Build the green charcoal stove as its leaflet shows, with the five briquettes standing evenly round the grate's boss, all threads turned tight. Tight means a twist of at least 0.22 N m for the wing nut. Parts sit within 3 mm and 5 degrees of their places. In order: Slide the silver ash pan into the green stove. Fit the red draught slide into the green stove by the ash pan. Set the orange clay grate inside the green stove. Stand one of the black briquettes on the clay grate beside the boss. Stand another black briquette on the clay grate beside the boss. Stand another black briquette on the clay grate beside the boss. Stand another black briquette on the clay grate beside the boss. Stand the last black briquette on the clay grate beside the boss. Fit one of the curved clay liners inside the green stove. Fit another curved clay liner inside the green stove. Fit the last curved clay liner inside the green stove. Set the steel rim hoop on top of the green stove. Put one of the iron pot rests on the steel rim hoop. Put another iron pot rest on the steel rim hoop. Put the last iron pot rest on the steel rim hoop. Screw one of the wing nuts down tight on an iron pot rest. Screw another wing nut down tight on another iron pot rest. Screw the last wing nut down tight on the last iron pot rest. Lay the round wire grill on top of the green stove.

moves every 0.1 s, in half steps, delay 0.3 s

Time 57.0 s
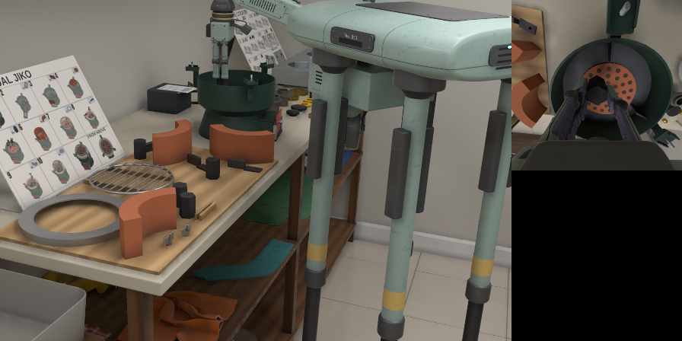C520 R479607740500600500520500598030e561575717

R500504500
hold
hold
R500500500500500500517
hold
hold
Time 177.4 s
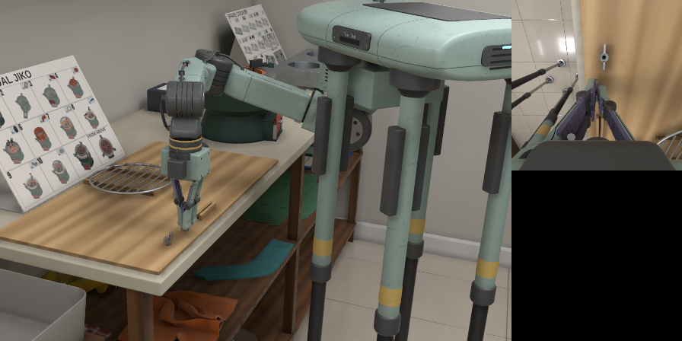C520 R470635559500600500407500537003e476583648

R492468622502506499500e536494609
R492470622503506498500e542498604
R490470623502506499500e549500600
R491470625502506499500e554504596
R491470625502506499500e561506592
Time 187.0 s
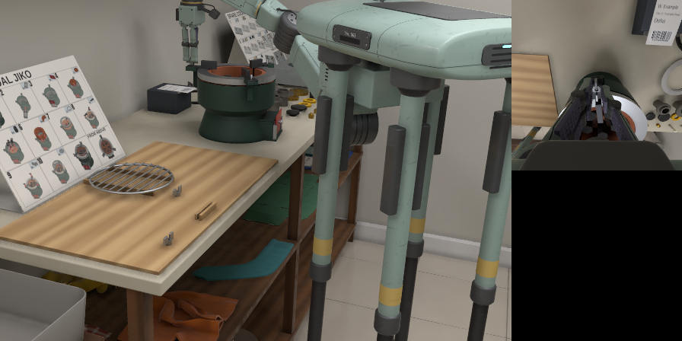C520 R455593752500600500531500595015e528569713

R500500500500610500500e501490494
R501498502500616500500
R500498500500616500500
R500498500500616500500e501490494
R500498500500614500500
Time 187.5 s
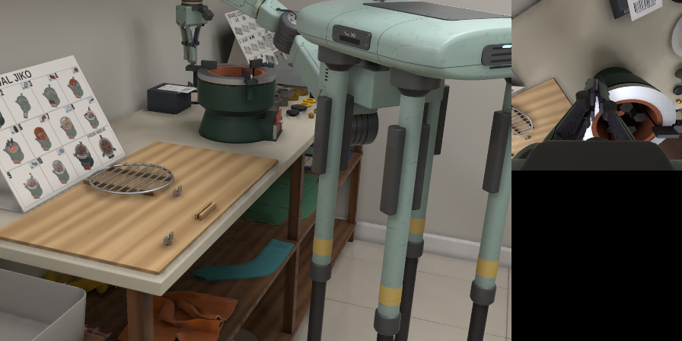C520 R455594752500600500584500554004e528568712

R500498500500616500500
R500498500500618500500e498490494
R497498499500616500500
R497498499500616500500
R497498499500614500500e502488492
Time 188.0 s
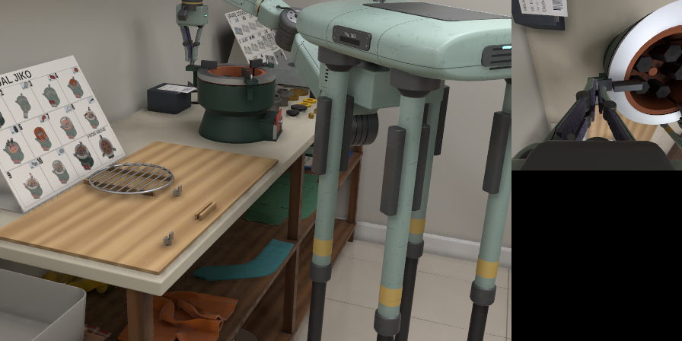C520 R455594752500600500587500450003e529566711

R498498501500618500500
R498498501500608500500
R497498502500566500500
R497498502503524501500
hold
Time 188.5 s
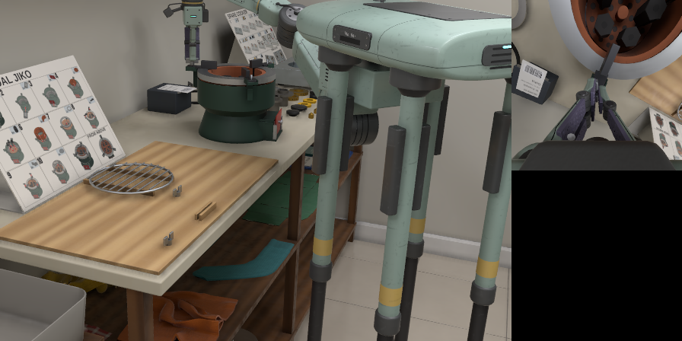C520 R456594752500600499496499400003e529564710

hold
R497498502500500500515
hold
hold
hold
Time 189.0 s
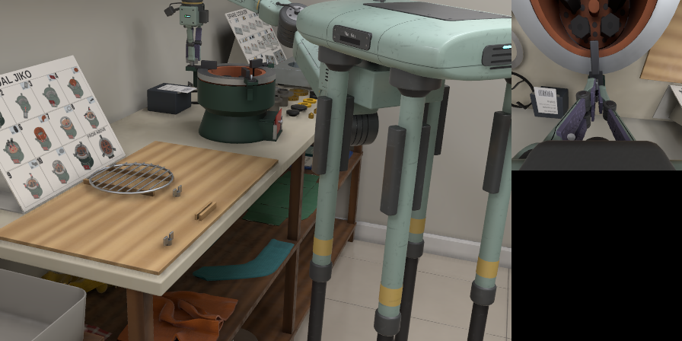C520 R456594752500600500476500403003e529564710

hold
hold
R500498500
R500490500
R500482500500492500500
R500486500500452500500
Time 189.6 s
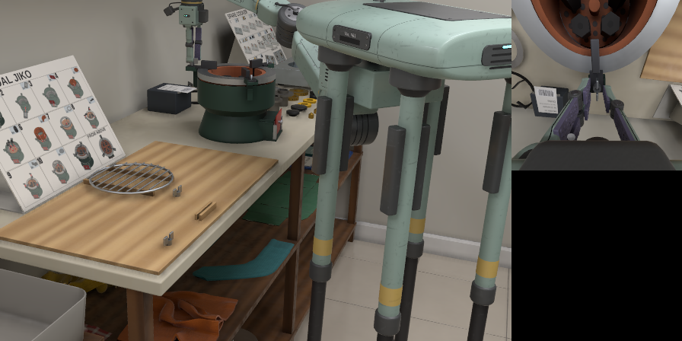C520 R455594752500600500476500403021e528564710

R500496500500410500500e500502500
R500502500500392500500
R500500500500390500500
R500500500500388500500e499506503
R500500500500390500500
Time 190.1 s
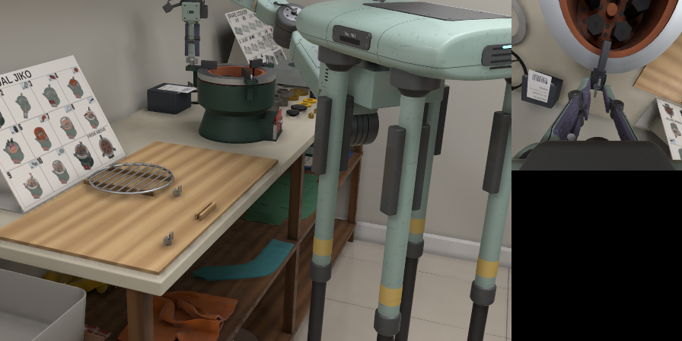C520 R455591752500600500521500402021e527564709

R502500499500390500500
R500500500500390500500e501504502
R501500502500390500500
R500500500500388500500
R500502500500390500500e499506503
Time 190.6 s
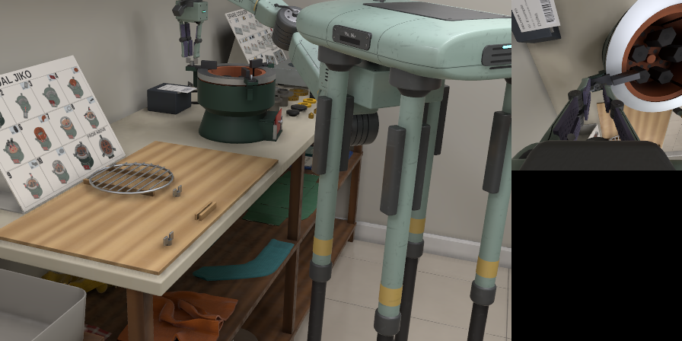C520 R455591752500600500595500470021e527566711

R500500500500386500500
R500498500500390500500
R500500500500390500500e498502501
R500502500500386500500
R500500500500388500500
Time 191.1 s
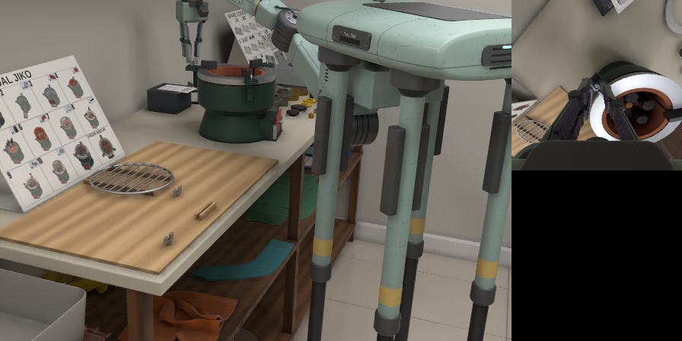C520 R455591752500600500573500569021e526568711

R500500500500388500500e498504501
R500500500500388500500
R500498500500386500500
R499500498500388500500e500502500
R497502499501388502500
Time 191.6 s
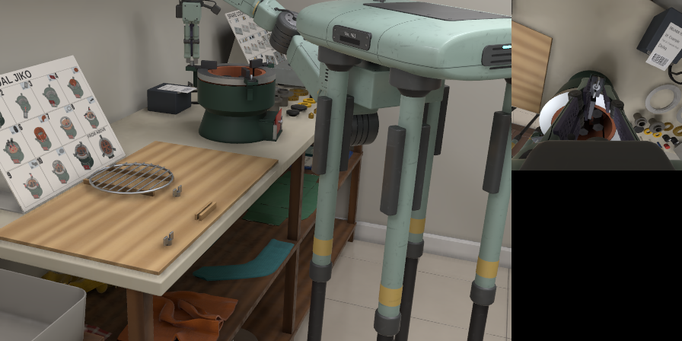C520 R455591752500600500476500597021e526569712

R500500500501388502500
R501500502500390500500e500500500
R500500500500390500500
R499500498500390500500e499498498
R500502500500388500500
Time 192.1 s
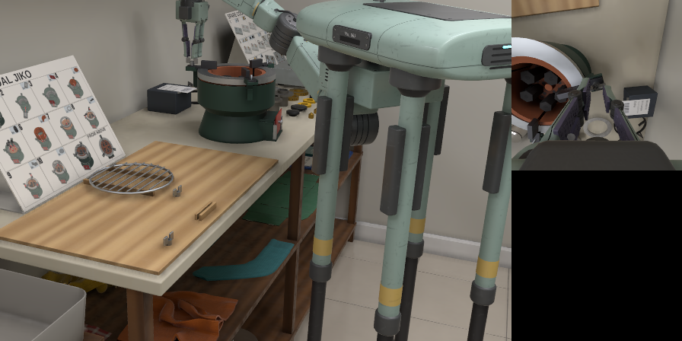C520 R455591752500600500403500525021e526570712

R500500500500388500500e500498500
R500502500500396500500
R500508500500436500500
R500518500500476500500
R501514502
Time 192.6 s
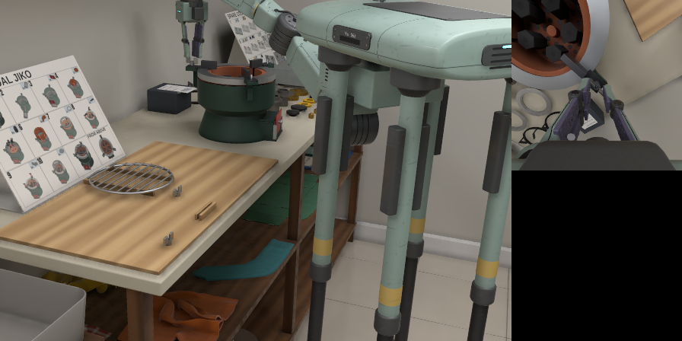C520 R455591752500600500429500429021e526570713

hold
hold
hold
R500500500500548500479e502494496
R500500500500594500500
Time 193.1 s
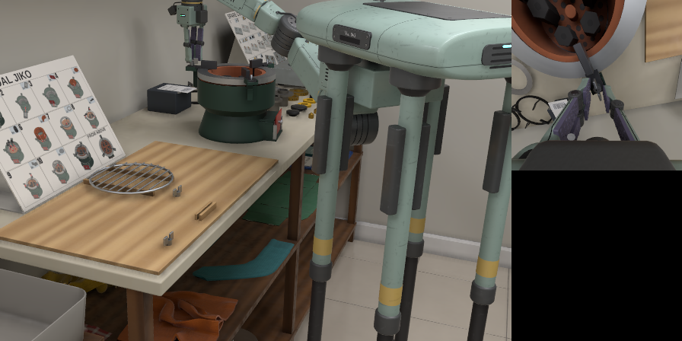C520 R455594752500600500445500417021e527571714

R500498500500612500500
R497498499500610500500e501492494
R500500500500614500500
R500500500500614500500
R500500500500610500500e501492497
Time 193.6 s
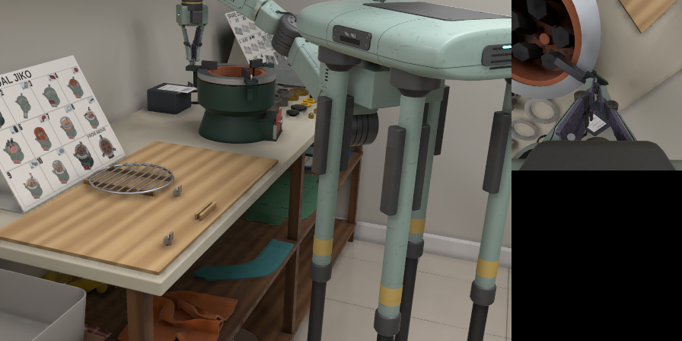C520 R455594752500600500402500478004e528570713

R500500500500610500500
R498500501500612500500
R498500501500614500500e498490494
R498500501500610500500
R498500501500612500500
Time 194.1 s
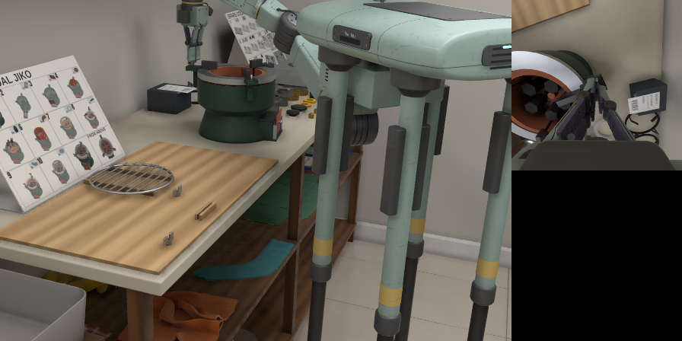C520 R455594752500600500434500575003e528569713

R498500501500610500500e501490494
R498500501502612499500
R498500501502614499500
R497500502500612500500e498492494
R497500502500610500500
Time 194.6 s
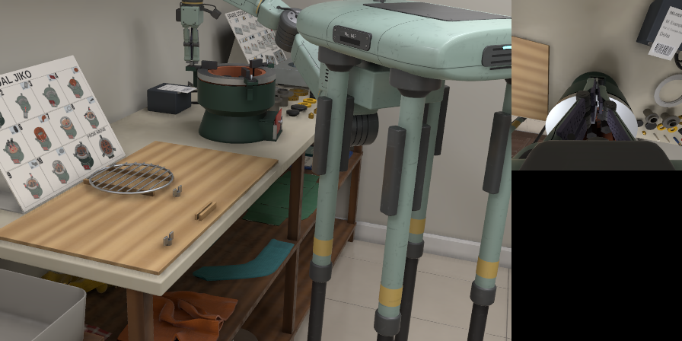C520 R456594752500600500533500594003e529567712

R498500504500610500500
R498500504500614500500e497490492
R499500503500614500500
R499500503500610500500
R499500503500610500500
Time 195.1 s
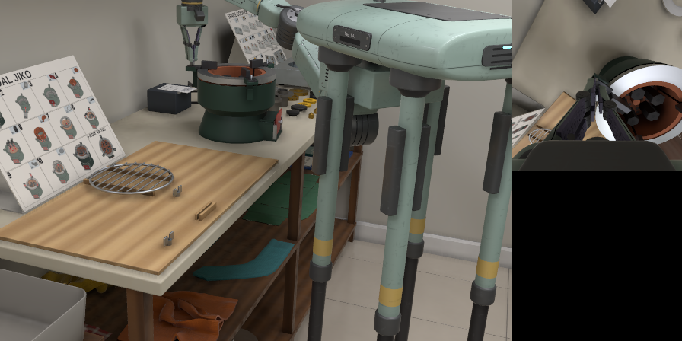C520 R455594751500600500599500517003e529564711

R499500503500612500500
R499500503500612500500
R499500503500612500500
R499500503500610500500
R501500502500610500500
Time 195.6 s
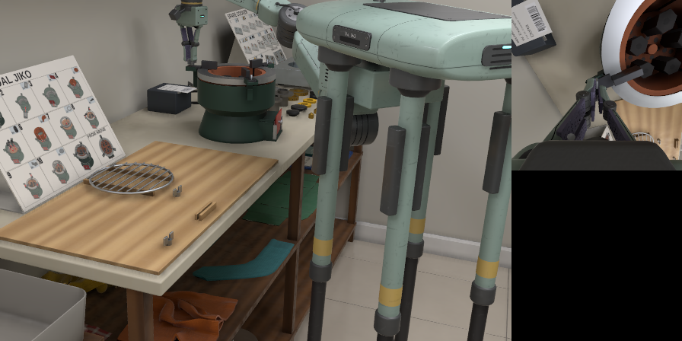C520 R455594752500600500563500422003e529564710

R501500502500606500500
R501500502500566500500
R501500502502524499500
hold
R501500502500500500500
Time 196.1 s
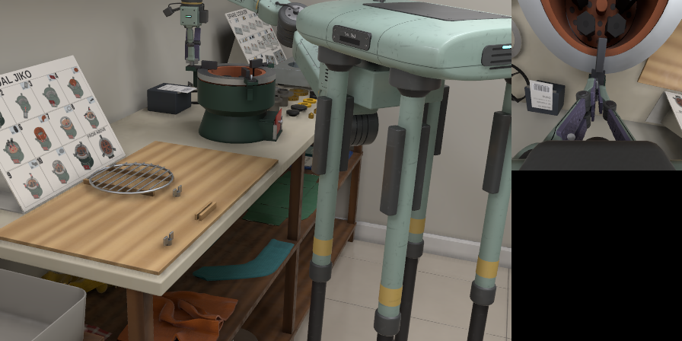C520 R455594752500600499478499403003e529563710

R501500502500500500515
hold
hold
hold
hold
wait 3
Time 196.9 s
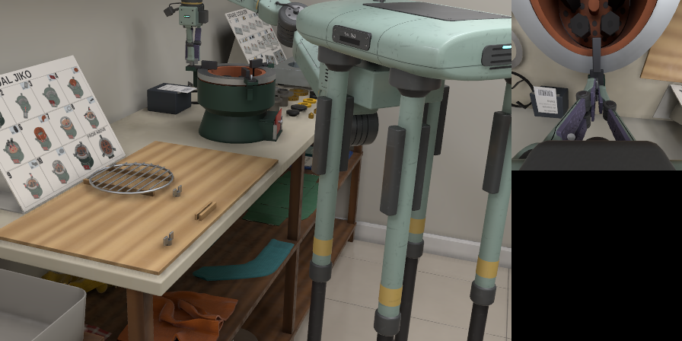C520 R455594752500600500475500403006e529563710

R499498498
R499488498
R500482500500492500500
R500486500500452500500
R500496500500410500500
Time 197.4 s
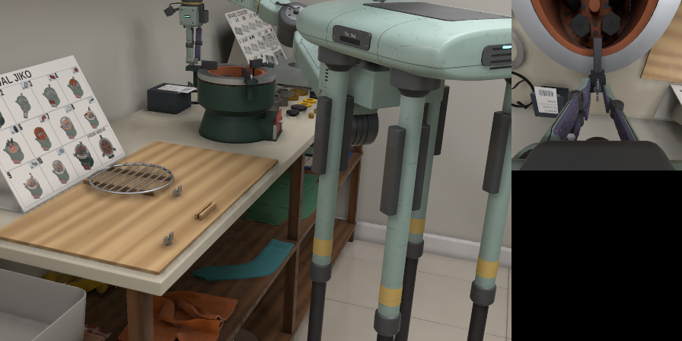C520 R455593752500600500476500403021e529563709

R500500500500394500500
R500500500500388500500e499504503
R500502500500390500500
R500500500500388500500
R501500502500390500500e498506504
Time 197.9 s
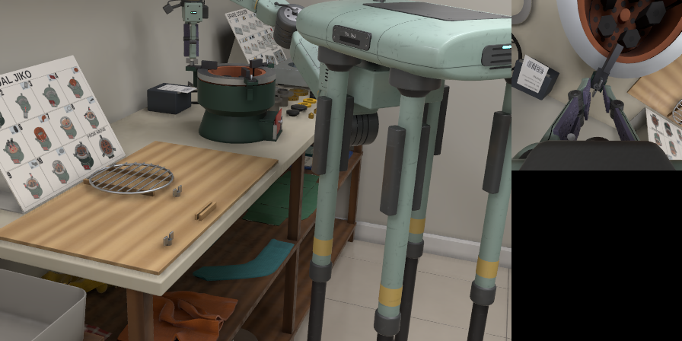C520 R455591752500600500541500409021e527565710

R500500500500390500500
R500500500500388500500
R500502500500386500500e498504501
R500500500500388500500
R500498500500390500500
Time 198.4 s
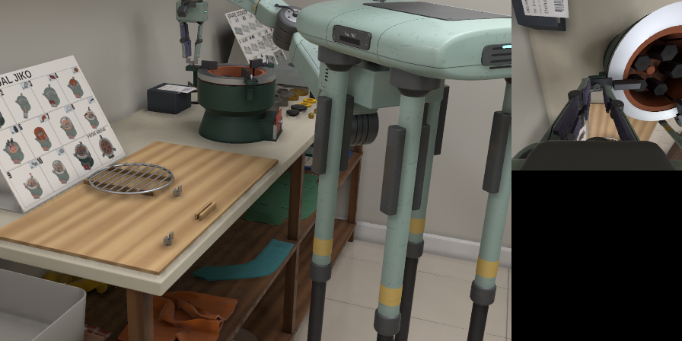C520 R455591752500600500600500501021e527567711

R500500500500388500500
R500502500500388500500e502502503
R500500500500388500500
R500498500501390502500
R500502500501392502500e502502503
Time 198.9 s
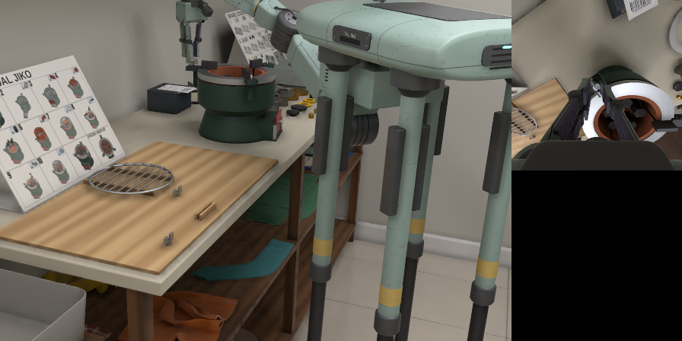C520 R455591752500600499556500583021e526568712

R500502500500388500500
R500498500500388500500
R500498500500388500500e498502501
R500500500500388500500
R500500500500388500500
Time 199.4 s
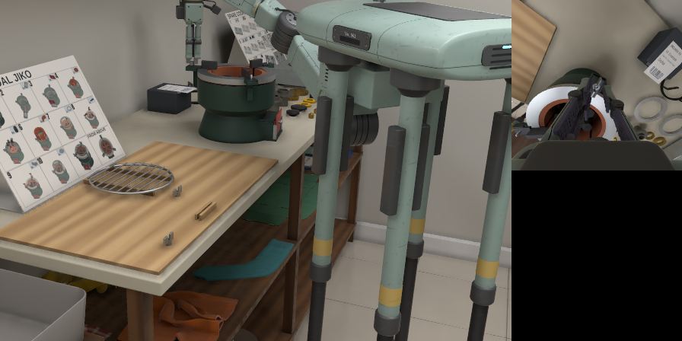C520 R455591752500600500456500590021e526570712

R498502501500390500500e499504498
R500502500501388502500
R500498500501386502500e504496499
R500500500500388500500
R499500498500388500500e499498498
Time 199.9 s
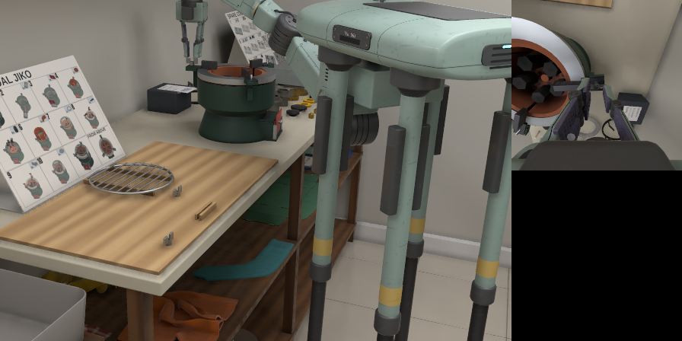C520 R455591752500600500400500506021e526570713

R500502500500394500500
R500508500500438500500
R500518500500476500500
R500514500
hold
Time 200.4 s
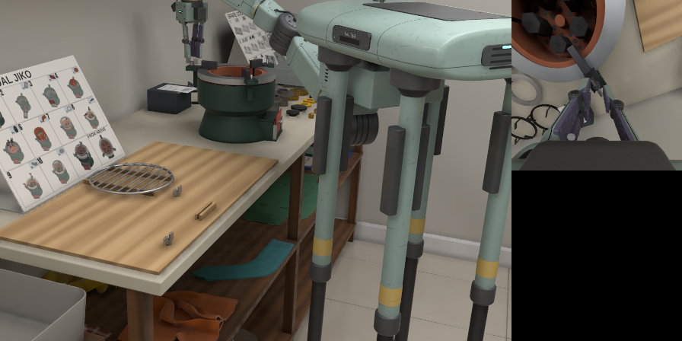C520 R455592752500600500443500418021e526571713

R500500500
hold
hold
hold
R500500500500548500479e503492498
R500500500500594500500
